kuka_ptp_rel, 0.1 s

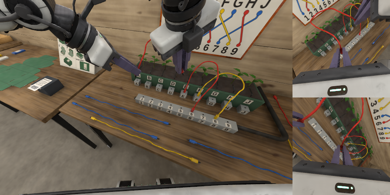R joints 136 22 -106 106 -75 97 54, 444 -137 281, 38 -33 -87, 28 -85 44, 11. L joints 116 46 -95 117 -79 52 11, 466 22 262, 37 -58 -73, -88 -46 -7, 11. Torso joints 316. Base. Camera 148 -3 463, 67 -3 -74, -5 -100 0

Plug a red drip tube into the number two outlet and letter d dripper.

R: PTP_REL {A1 -0.94, A2 -1.01, A3 -0.61, A4 -2.32, A5 -2.60, A6 -2.18, A7 1.48}
R: GRIP(0.2)
L: PTP_REL {A1 -1.05, A2 -0.65, A3 -1.18, A4 0.63, A5 -4.41, A6 -3.97, A7 4.11}
L: GRIP(0.2)
SET_torso({t1 -0.9})
